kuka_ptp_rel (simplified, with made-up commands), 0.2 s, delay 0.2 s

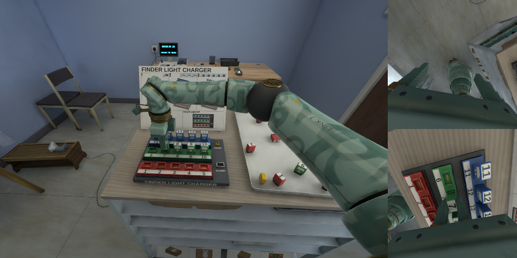R joints 102 15 -97 71 -117 101 -42, 580 -73 77, 1 2 -100, 91 -41 0, 19. L joints -10 108 37 119 153 -119 99, 379 378 232, 0 0 -100, 34 -94 0, 110. Torso joints 282. Base. Head -21 39. Camera 169 -30 469, 73 -28 -62, -36 -93 0

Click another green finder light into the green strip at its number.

R: PTP_REL {A1 -0.11, A2 0.01, A3 -0.02, A4 0.04, A5 -0.04, A6 -0.13, A7 0.10}
R: GRIP(0.0)
L: PTP_REL {A1 0.10, A2 -0.02, A3 -0.01, A4 0.05, A5 0.06, A6 -0.07, A7 0.07}
